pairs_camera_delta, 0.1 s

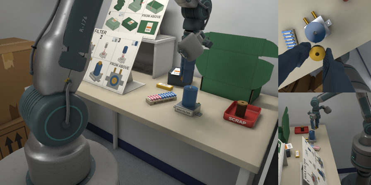R 178 -51 807, -4 92 40, 4 40 -92, 32. Camera 432, 3 -91 -41

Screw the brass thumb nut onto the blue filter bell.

position x=+27 y=+1 z=+18 rotation rx=+1.1 ry=-15.2 rz=-7.2 grip=-5
